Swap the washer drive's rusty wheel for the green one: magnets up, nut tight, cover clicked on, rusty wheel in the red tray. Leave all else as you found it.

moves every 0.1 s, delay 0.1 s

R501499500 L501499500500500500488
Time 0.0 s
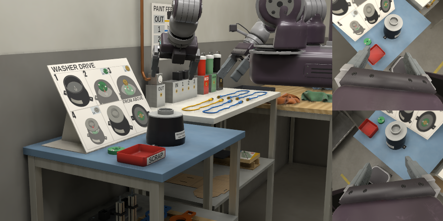C511 R549544632438576479468501595094e586432642 L504537572485576563599508513094e529426531

R509499510 L500504511
R522500525 L499512528498501499500
R530500537 L498517540497502498500
R532500541 L498518545497502498500
R533501540500500500500 L498518544498502498500
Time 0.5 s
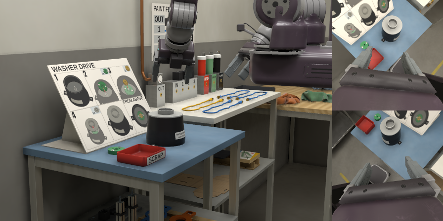C511 R558543643438576479468501595094e594432649 L503542584488578561599507510082e526429539

R533501539 L498518543498502498500
R525500528 L498517542498502498500
R512500512 L498517542498502498500
L498518542498502498500
R500499499 L497517541498501498500
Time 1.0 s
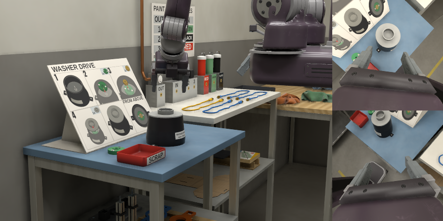C511 R570544657438576478468501595094e605433657 L501552607494582557600503506082e522439557

L497517542498501498500
L498517543498502499500
L498512531499502499500
L499505513
hold
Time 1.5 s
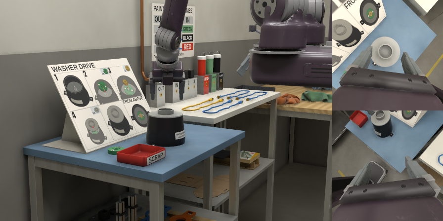C511 R570544657439576479468501595094e605433657 L500561627499584554600500503082e521450572

L500498498
L500498499
hold
hold
L501498499
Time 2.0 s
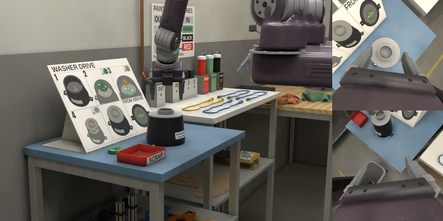C511 R570544657438576479468501595094e605433657 L500561627498584555600500503082e521450572

hold
hold
hold
hold
L499510504500499500486
L498520509
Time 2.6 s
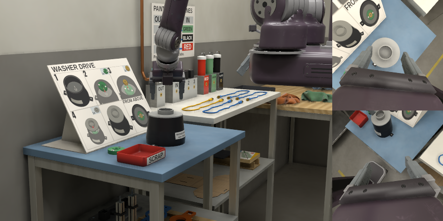C511 R570544657438576479468501595094e605433657 L500561627498584555600500503082e521450572

L497523509
L498519506
L500514502
L501510499
L500506498
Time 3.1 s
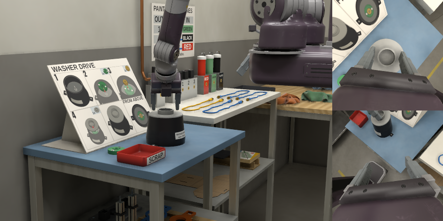C511 R570544657439576479468501595094e605433657 L499571631498584554600500504068e519460577

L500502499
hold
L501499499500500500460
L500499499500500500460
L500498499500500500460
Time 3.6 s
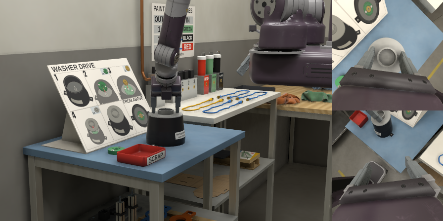C511 R570544657439576479468501595094e605433657 L499573631498584554600500504056e519461577

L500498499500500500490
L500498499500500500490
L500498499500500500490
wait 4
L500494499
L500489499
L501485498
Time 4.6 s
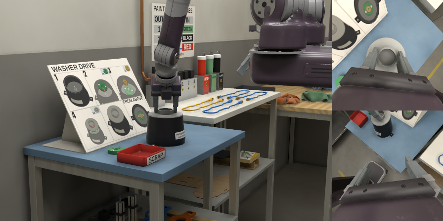C511 R570544657439576479468501595094e605433657 L499572631498584554600500504053e519461577

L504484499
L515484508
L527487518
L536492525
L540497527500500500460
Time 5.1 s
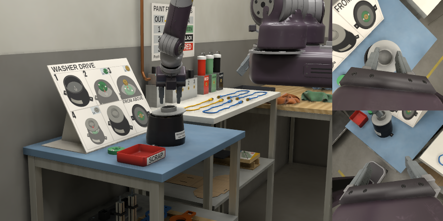C511 R570544657439576479468501595094e605433657 L504565635498584554600500504043e524454578

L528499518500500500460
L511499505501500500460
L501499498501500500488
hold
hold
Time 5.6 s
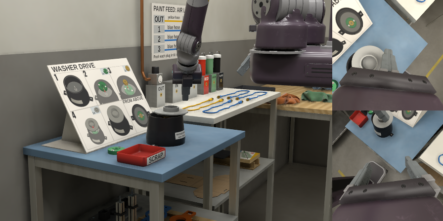C511 R570544657438576479468501595094e605433657 L515564643497584554600500505000e532454582

hold
L489499492500500500540
L477499485500500500540
L472500481500500500540
L474501482500500500540
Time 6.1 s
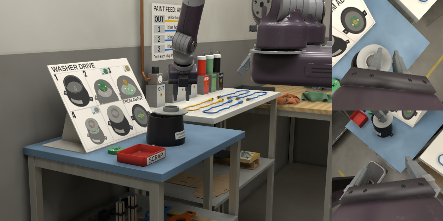C511 R570544657438576479468501595094e605433657 L510564640497584554600500504040e529454581

L484500489500500500526
L495500496
hold
hold
hold
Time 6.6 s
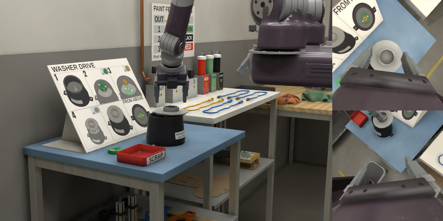C511 R570544657438576479468501595094e605433657 L503565635498584554600500504082e524455578

hold
L500499498
L500499497
hold
hold
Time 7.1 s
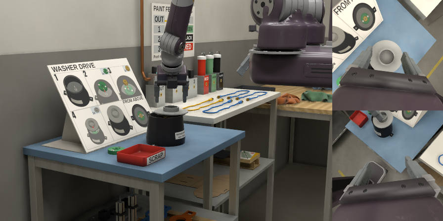C511 R570544657439576479468501595094e605433657 L503565635498584554600500504082e524455578

L501499499
hold
L501503499500500500486
L501511499
L501515500
L501513499
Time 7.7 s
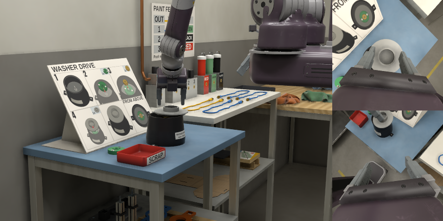C511 R570544657438576479468501595094e605433657 L503568635498584554600500504068e523457578

L501508498
L500503499
L500500499
hold
L501499498500500500460
L500499498500500500460
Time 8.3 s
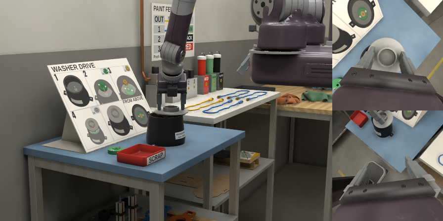C511 R570544657438576479468501595094e605433657 L503571635498584554600500504068e523460579

L500499499500500500460
L500499499500500500490
L501499499500500500490
L501499498500500500490
hold
hold
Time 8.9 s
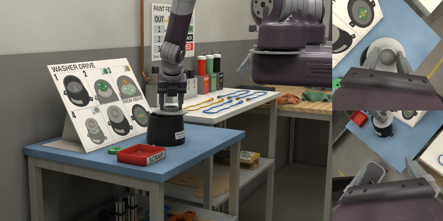C511 R570544657439576479468501595094e605433657 L503571635498584554600500504052e523460579

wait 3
L501492499
L503485501
L514482508
L528484516
L539489524
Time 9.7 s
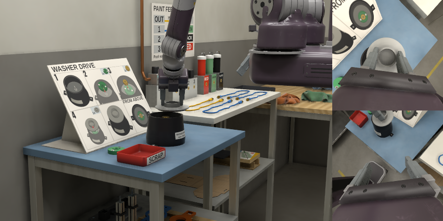C511 R570544657439576479468501595094e605433657 L505567637498584554600500504052e525456579

L544496528
L545501528
L543505527
L536516521
L527528515
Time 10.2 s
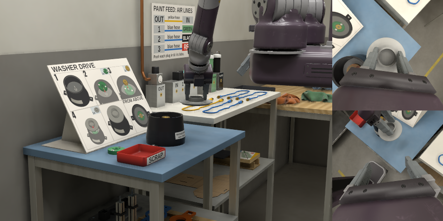C511 R570544657439576479468501595094e605433657 L527566652497585553600500505052e541457587

L515538508
L505542503
L500543499e498540509
L499541498
L498531498
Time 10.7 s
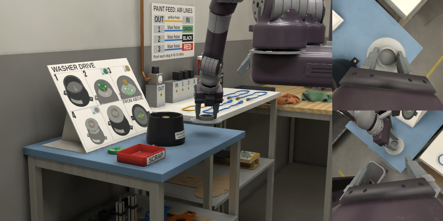C511 R570544657439576479468501595094e605433657 L535585656498585553600500504051e545476593

L499519498
L499508498
hold
L500500498501500500500
L500500498
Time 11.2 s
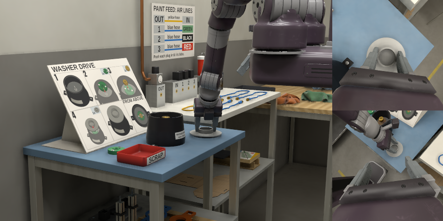C511 R570544657438576479468501595094e605433657 L534595656498584554600500504051e545485594

hold
L500500498500500500519
hold
hold
hold
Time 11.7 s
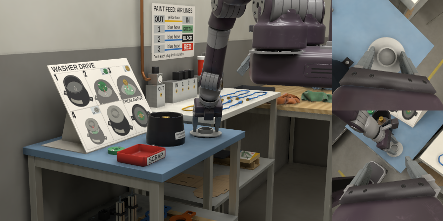C511 R570544657438576479468501595094e605433657 L534595656498584554600500504070e545485594

L500496499499501500500
L501478498495504502500
L501462497491507503500
L500464497491507503500
L499477495493505503500
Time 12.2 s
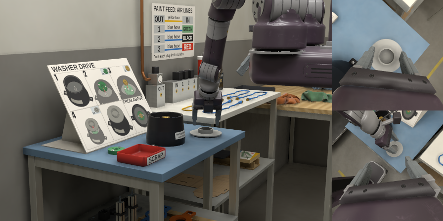C511 R570544657438576479468501595094e605433657 L534587656499587549600502499070e544476595

L499484495495504502500
L499486494495504501500
L499486494495504501500
L498486494495504502476
L492485490493505502500
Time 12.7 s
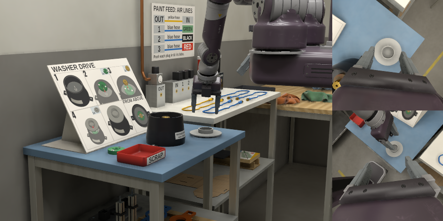C511 R570544657439576479468501595094e605433657 L533577655499592540599506490070e544465596

L483483484490507502500
L472485477488509503500
L463492470487511503500
L458497466486511502500
L456500465486511502500
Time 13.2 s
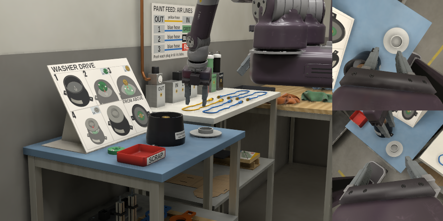C511 R570544657438576479468501595094e605433657 L523570646500597525596507475046e538459592

L456500465487511502500
L456500465487512502500
L462499469488517502500
L479500482493530502500
L495500494498542501500
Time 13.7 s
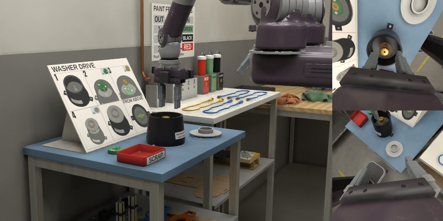C511 R570544657438576479468501595094e605433657 L500570629500600502588501452046e526462587

L501499498499547500500
L501499499500547500500
L501499499500547500500
L500499498500547500500
L500499498500547500500
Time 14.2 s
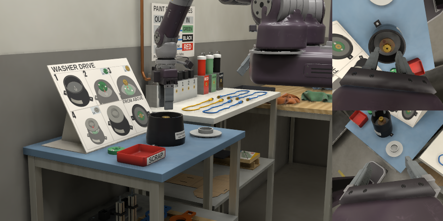C511 R570544657438576479468501595094e605433657 L499570628500600500524500403046e525463587

L501500499500539500500
L501499499500522500500
hold
hold
hold
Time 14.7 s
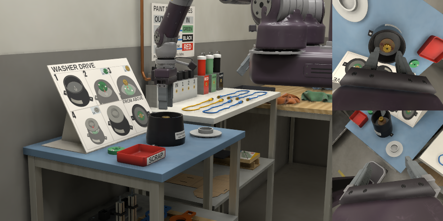C511 R570544657438576479468501595094e605433657 L499570628500600500469500405046e525463587

L501514499500499500494
L501528500
L500528500
L500519500
L501509499
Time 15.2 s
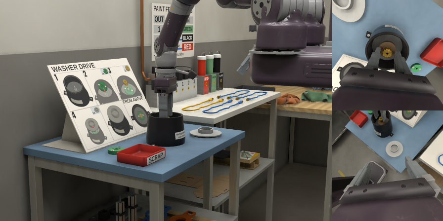C511 R570544657439576479468501595094e605433657 L499579628500600499470500405040e524470589

hold
hold
L500499499500500500460
L500499499
hold
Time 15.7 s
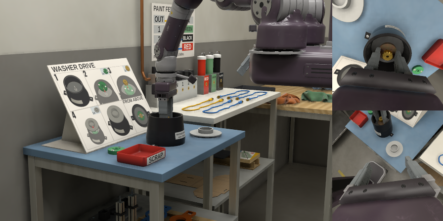C511 R570544657438576479468501595094e605433657 L499581628500600500470500405038e524472589

hold
hold
hold
L500499499501480500500
L500499499501459500500
L500499499500450500500
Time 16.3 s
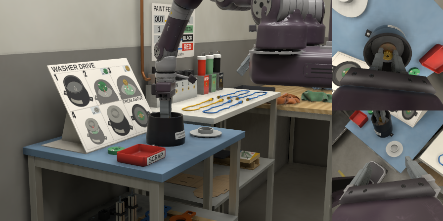C511 R570544657438576479468501595094e605433657 L499581629500600500489500401026e523472589

L501499498500449500500
L501499498500449500500
L501499498500450500500
L501499498500450500500
L501499498500450500500
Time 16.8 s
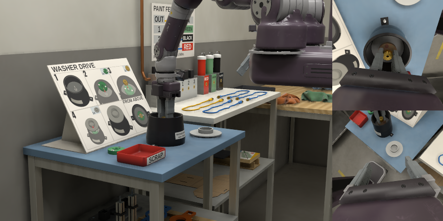C511 R570544657439576479468501595094e605433657 L499581629500600500573500432026e524472589

L501499498500450500500
L501499498500449500500
L501499498500449500500
L501499498500453500500
L501499498500471500500
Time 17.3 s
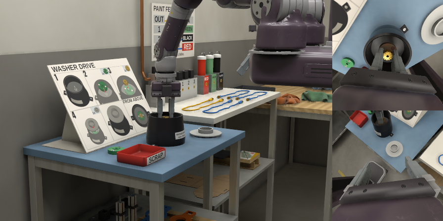C511 R570544657439576479468501595094e605433657 L499581629500600500598500518026e524472589

L501499498500490500500
hold
L501499498500500500500
hold
L501499498500500500512
hold
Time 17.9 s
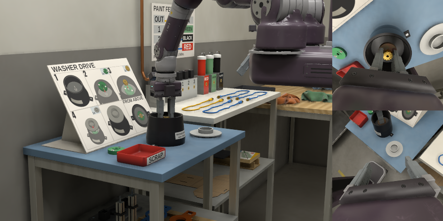C511 R570544657439576479468501595094e605433657 L499581629500600500594500535026e524472589

hold
hold
L500499500500504500500
L500499499500524500500
L500499499500545500500
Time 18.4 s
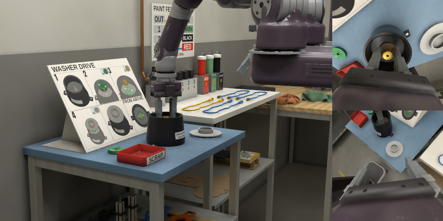C511 R570544657439576479468501595094e605433657 L499581628500600500594500533038e524472589

L501499499500555500500
L501499499500557500500
L501499498500556500500
L500499498500556500500
L500499498500557500500
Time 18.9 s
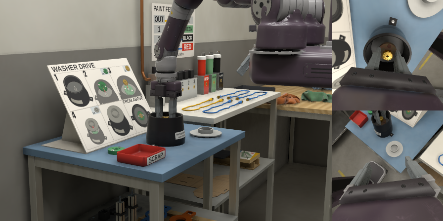C511 R570544657438576479468501595094e605433657 L499581629500600500583500444038e524472589

L500499499500557500500
L500499499500557500500
L501499499500557500500
L501498499500556500500
L501499499500557500500
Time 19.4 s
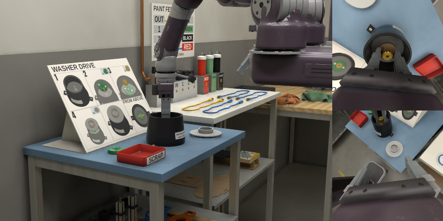C511 R570544657439576479468501595094e605433657 L499581628500600500492500400038e524472589

L500499499500557500500
L500499498500556500500
L500499498500556500500
L501499499500556500500
L501499499500556500500
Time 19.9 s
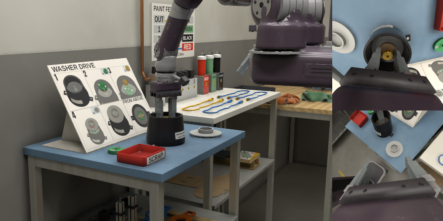C511 R570544657439576479468501595094e605433657 L499581628500600500410500457038e524472589

L501499499500557500500
L500499498500557501500
L500499498500556501500
L500499499500556500500
L501499499500556500500
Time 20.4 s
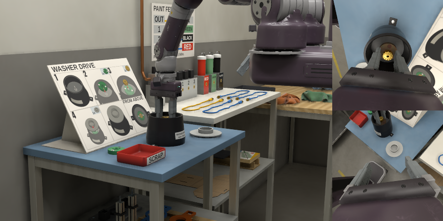C511 R570544657439576479468501595094e605433657 L499581628500600500418500557038e524472589

L501499499500556500500
L500499499500557501500
L500499499500557501500
L501499498500556500500
L501499498500556500500
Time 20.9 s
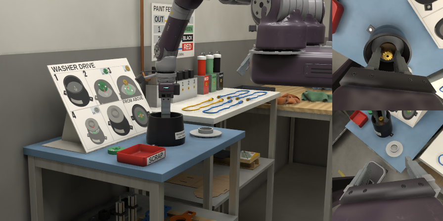C511 R570544657439576479468501595094e605433657 L499581629500600500508500600038e524472589

L500499499500552500500
L500499499500534500500
hold
hold
L501499499500500500462
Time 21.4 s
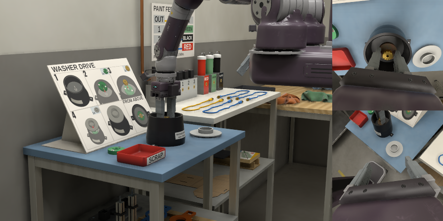C511 R570544657439576479468501595094e605433657 L499581628500600500572500570038e524472589

hold
hold
hold
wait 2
L501499499500476500500
L501499499501453500500
